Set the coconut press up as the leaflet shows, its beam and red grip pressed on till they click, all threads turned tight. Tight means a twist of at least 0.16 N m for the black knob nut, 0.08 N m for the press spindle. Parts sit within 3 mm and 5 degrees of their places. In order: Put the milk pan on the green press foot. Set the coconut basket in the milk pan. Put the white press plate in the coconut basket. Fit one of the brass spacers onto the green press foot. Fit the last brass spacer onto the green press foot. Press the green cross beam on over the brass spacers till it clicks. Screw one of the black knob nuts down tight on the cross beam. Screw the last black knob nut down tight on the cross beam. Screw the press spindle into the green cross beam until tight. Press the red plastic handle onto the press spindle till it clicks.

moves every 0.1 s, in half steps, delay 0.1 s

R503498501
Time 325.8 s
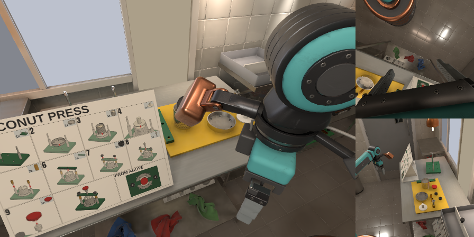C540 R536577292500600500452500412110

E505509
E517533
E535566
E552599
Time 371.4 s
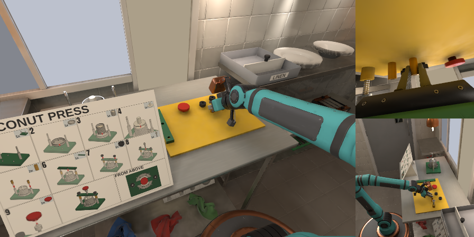C540 R544627421470568567409500459019

R501478498
R497456497
R483434495500496500500
R465422491500492500500
R443410490500486500500
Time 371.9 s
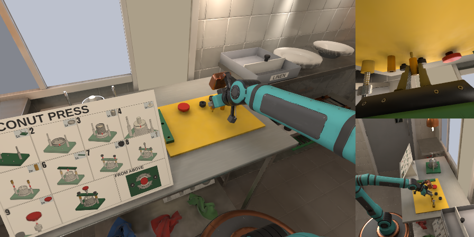C540 R543620421470568567409500459019

R429402487500482500500
R419400484500478500500
R414400484499476502500
R409404482501474503500
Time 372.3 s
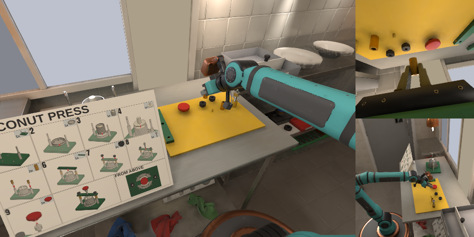C540 R531604419464568563413501450019

R403410482501472503500
R395420479502470501500
R388430479500470500500
R381442478500468500500
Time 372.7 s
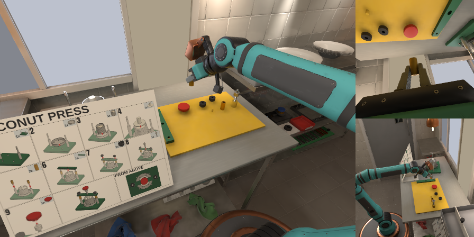C540 R514588416454568557423500437019

R377452475499468501500
R374462474500468503500
R371472474500468503500
R370482475500466503500
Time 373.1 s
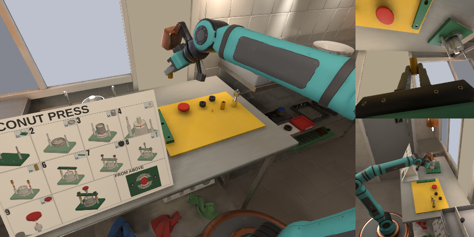C540 R492578412444569547436501423019

R369488476498466501500
R370494474498466501500
R370498473500468500500
R371500473501468502500
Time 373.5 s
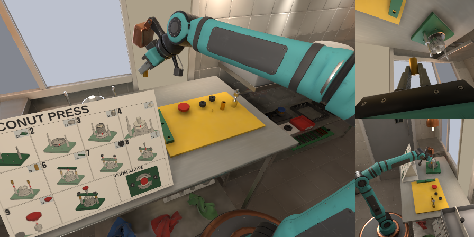C540 R468576408436569534453500412019

R370500472501468502500
R370500473499468503500
R370498474499470503500
R372498476499472502500
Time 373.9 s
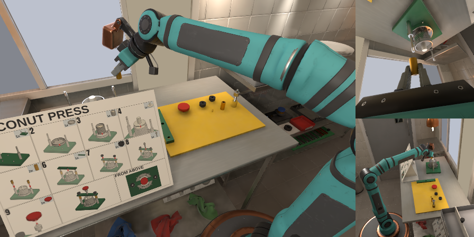C540 R444576403431569521472501404019

R372498476500472502500
R374500475500474502500
R377500477500476502500
R385504477498480502500
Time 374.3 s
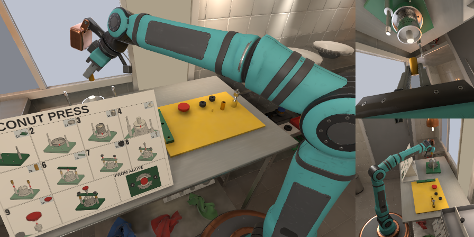C540 R421576399428569509488501401019

R398508480498482500500
R419518484500486502500
R444526489500490502500
R472530492
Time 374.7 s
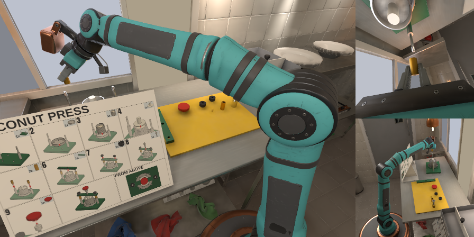C540 R401578395428569500500500400019

R490528498
R500518498
R502510500
hold
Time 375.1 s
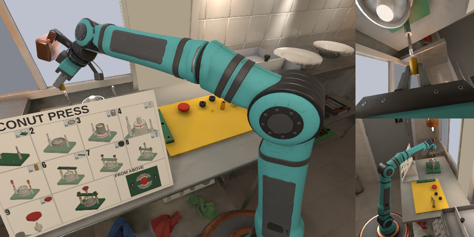C540 R397584395427568498502500400019

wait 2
R504496498
hold
R506496498
R506494498
hold
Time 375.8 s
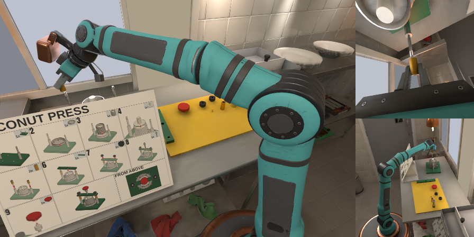C540 R397585395427568499502500400019

hold
hold
R504498500
R504500500
R504504500
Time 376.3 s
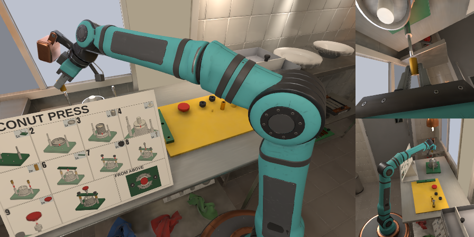C540 R398585395427568499502500400019

R502508498
R502510498
R502510498
R504506500
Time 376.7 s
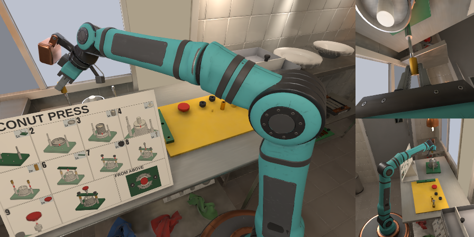C540 R398587395427568499502500400019

hold
hold
hold
R502506498
R502520498
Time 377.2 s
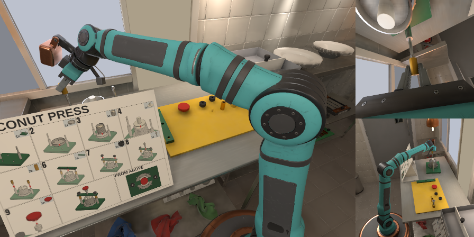C540 R398588395427568499502500400019

R502538498
R504548498
R504554498
R504552500
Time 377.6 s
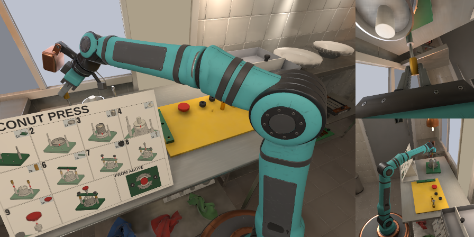C540 R398594395427568499502500400019

R502542500
R502528498
R502514498
R504506498
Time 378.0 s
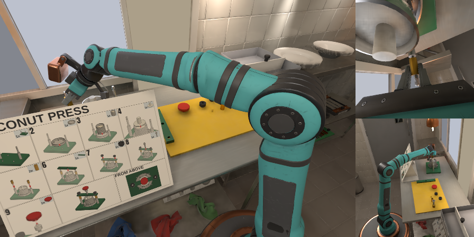C540 R398602395427568498502500400019

R504502500
hold
hold
hold
R502498498500500500517
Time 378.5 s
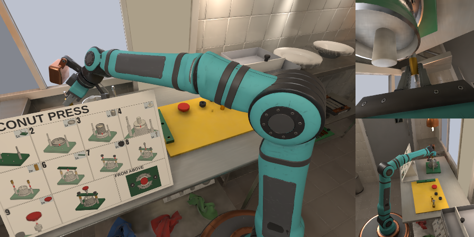C540 R398604395427568499502500400019

R504496498
R518482498
R536466499
R560448501500502500500
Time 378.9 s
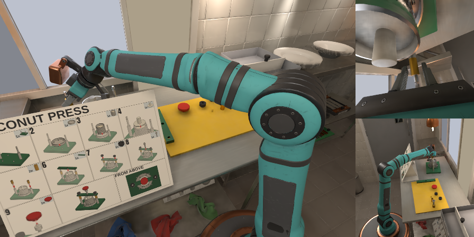C540 R398603395427568498502500400036

R578438502500506500508
R598438506500514502500
R612442509500520502500
R622450510500526502500
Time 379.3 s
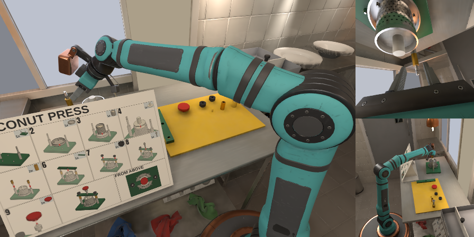C540 R411594395427568501498500400044

R623454510502530502500
R626462512502534502500
R627468512501534504500
R631474513501536504500
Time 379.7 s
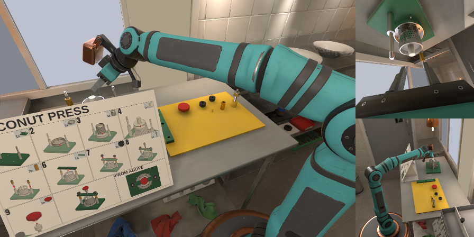C540 R433586397427567514481500402044

R633478513501538504500
R634484512503540501500
R634488513503542501500
R634492514503542501500
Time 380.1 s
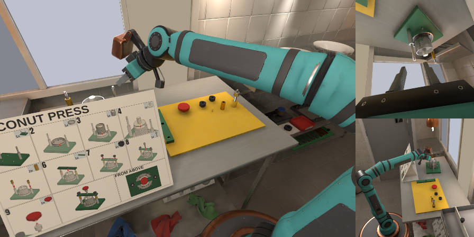C540 R457582400430565531459499409044

R635492514504542503500
R636496514504544502500
R635500514504544502500
R636506515504544502500
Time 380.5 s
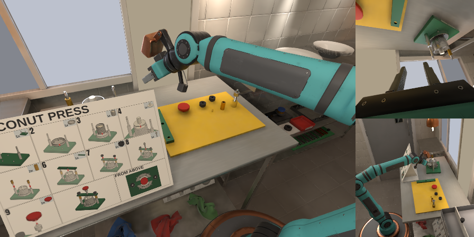C540 R481581403440563549436500423044

R637510514504544502500
R636518512504544501500
R635524511504544501500
R631536511503542500500
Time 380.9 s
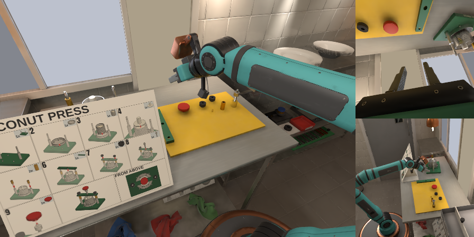C540 R505583405454560565418500443044

R627544511503542499500
R622556509504540500500
R617566508504538500500
R612578509504536500500
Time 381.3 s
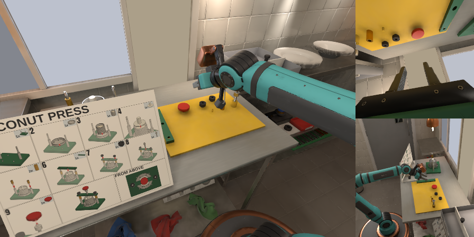C540 R528590407471559576406499465044

R603584511503534499500
R593584515502532499500
R584580518502528498500
R567572526502522498500
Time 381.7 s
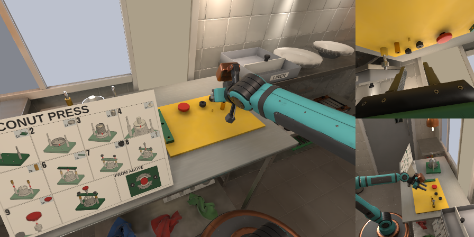C540 R547605409488557581401500485044

R549562529500518498500
R528546530
R515530529500506500500
R505516518
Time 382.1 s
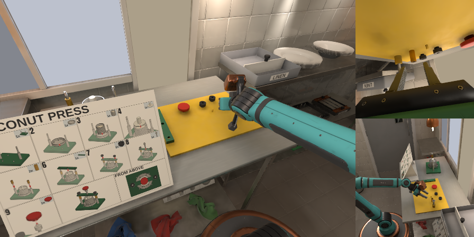C540 R557617414498556583400500497044

R502506508
hold
hold
hold
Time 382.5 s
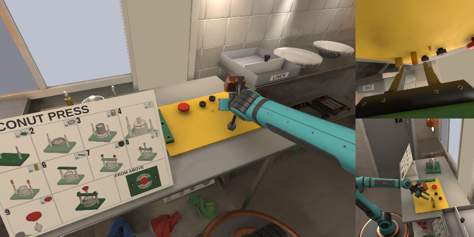C540 R558619417498556583400500498044

hold
R498498500
R496500500
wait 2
R500498498
hold
R502500500
R502508512
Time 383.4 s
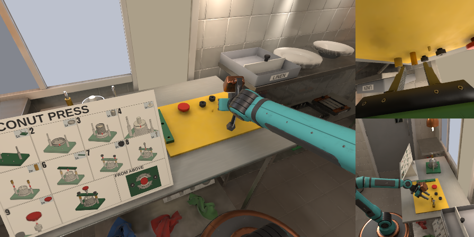C540 R557619417498556583400500498044

R502516524
R499522532
R499524534
R499520532502500498500
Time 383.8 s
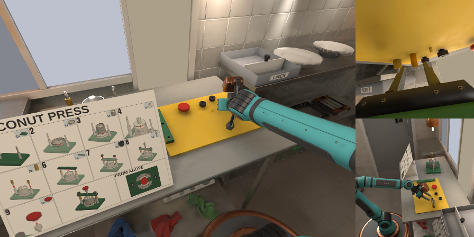C540 R557622420498556583400500498044

R501518528
R502512522
R502508514
R500504508
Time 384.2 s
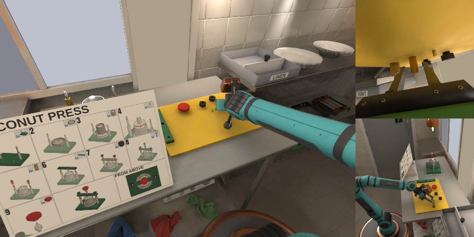C540 R557625426499556583400501498044

hold
hold
R502498498500500500466
hold
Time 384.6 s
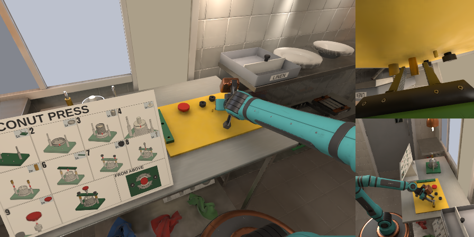C540 R557626427499556583400501498044

hold
hold
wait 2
R500478498
R494458498
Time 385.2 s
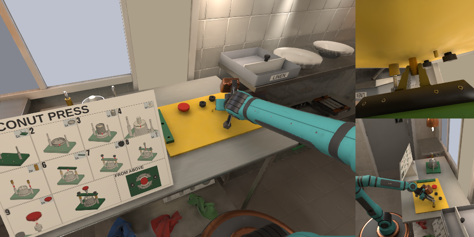C540 R557626427499556583400501498018

R470442493500494500500
R440442489500488500500
R406442483500478500500
R385444482500472500500
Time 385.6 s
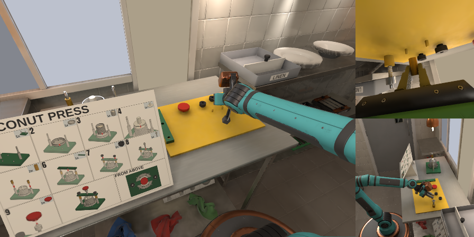C540 R553618427496556583400501495018

R373446479500466502500
R370448479500462502500
R368448478502460502500
R368450476501458502500
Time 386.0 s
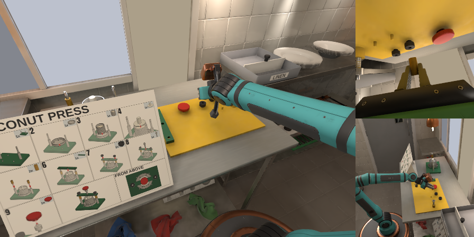C540 R531608423481556581403501476018

R365452475499456502500
R366452475499454502500
R366452476499454502500
R366450474501454503500
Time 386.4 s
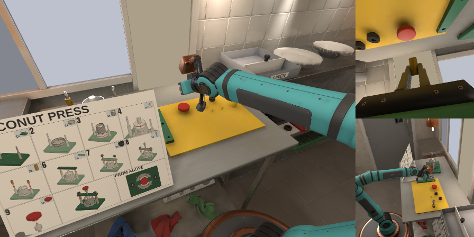C540 R507600419461556573412501452018

R367450474501454503500
R368450473500454503500
R368452473499454502500
R368452474500456500500
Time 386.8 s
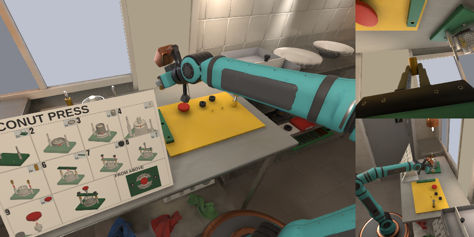C540 R483592415442556559429501430018

R370454473501460502500
R371454473500462503500
R378460473499466503500
R388468476499472503500
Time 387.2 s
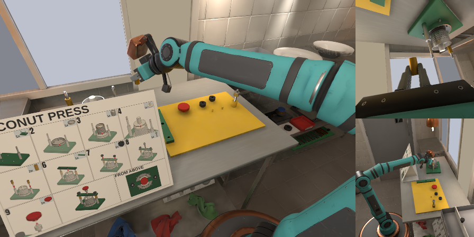C540 R459584410429556542449501414018

R407482481501478502500
R427496486501486502500
R457512492500492500500
R483520496
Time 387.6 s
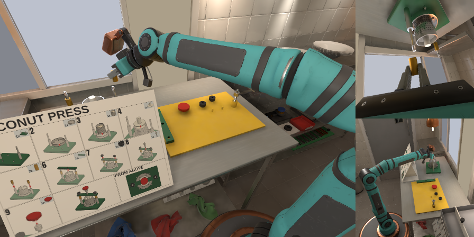C540 R441580407424556532462501407018

R499518498
R504510499
hold
hold
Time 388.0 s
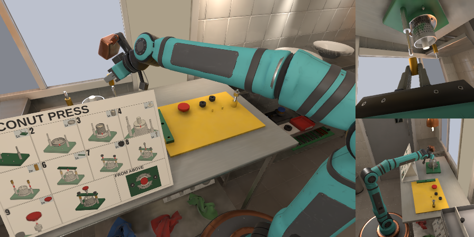C540 R438584406423556530463500407018

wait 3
R504496500
hold
hold
R504498499
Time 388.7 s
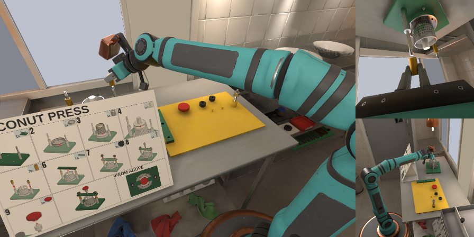C540 R438584407423556530463500407018

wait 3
R503500497501500502500
R503506497
R504510499
R502512499
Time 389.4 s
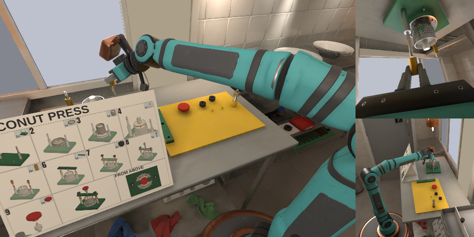C540 R439585406423556531463500407018

R502510499
R502506499
hold
hold
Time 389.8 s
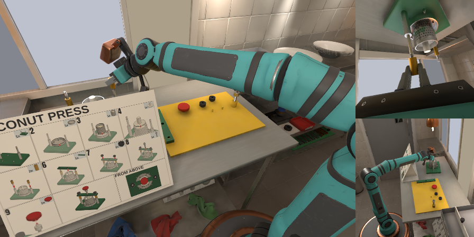C540 R438587407423556531463500407018

hold
R504508499
R504520499
R504536499
R501548497
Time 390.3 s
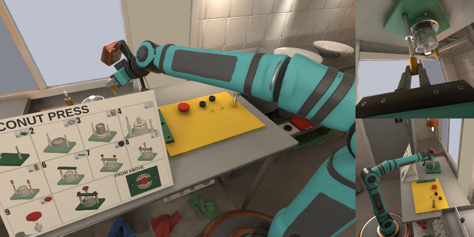C540 R439590407423556531463500407018

R501556497
R502554499
R504542499499500498500
R504528499
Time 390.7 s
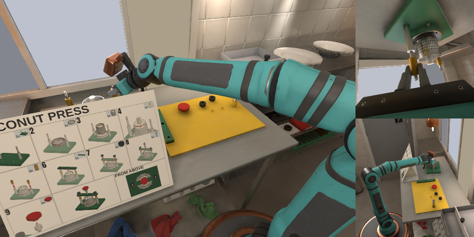C540 R438600407423556531463500407018

R504516499
R502508499
hold
hold
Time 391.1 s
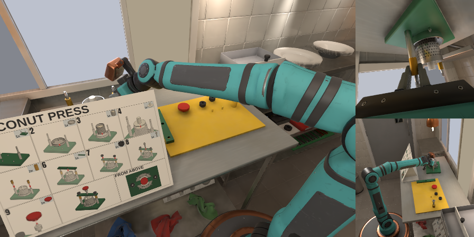C540 R439603407423556530463500407018

R502498499500500500518
R506496498
R519486493
R536474483
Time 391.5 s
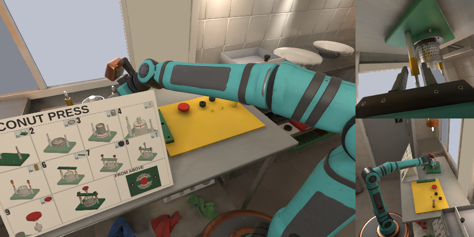C540 R439603407423557530463500407036

R558460477499502498500
R571456474497506493516
R577466478493514483500
R577484482488524475500
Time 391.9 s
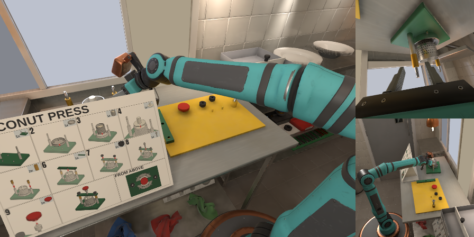C540 R449597403425559531461500408052

R573498488485530470500
R571502490483532468500
R568504490481532469500
R566504490479532470500
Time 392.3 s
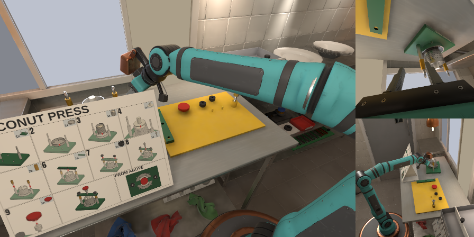C540 R462597400443574536446500416052

R567506488477534470500
R565508486475534471500
R562514487473534471500
R558522486471534472500
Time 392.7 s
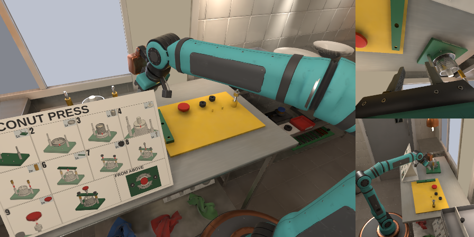C540 R474598398465587534429500429052

R555532486470534474500
R550540485468534476500
R545550484467534477500
R537556484466534479500
